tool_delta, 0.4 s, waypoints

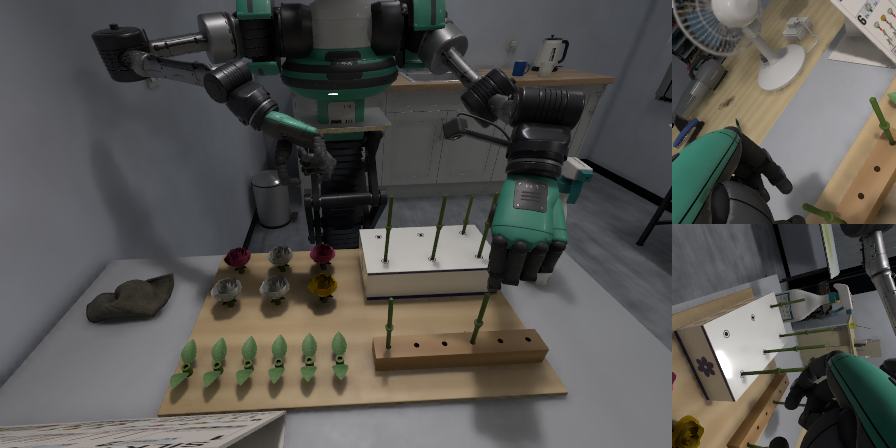R -54 249 510, 16 84 -52, 96 -1 29, 15, tips 17 26 106, 18 67 107, 7 44 74, -10 40 66, -22 39 60. L 209 296 319, 2 100 2, 38 -3 92, 11, tips 15 -28 125, 15 -65 126, 7 -43 74, -10 -40 66, -21 -39 59. Base. Camera 1272, -1 54 84, 100 3 0

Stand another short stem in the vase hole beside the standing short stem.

R500500500500500500501t500499500i500500500m500500500r500500499l500500500 L500496528498498500493t500494499i500506499m500500500r500499499l500500500 B500500500
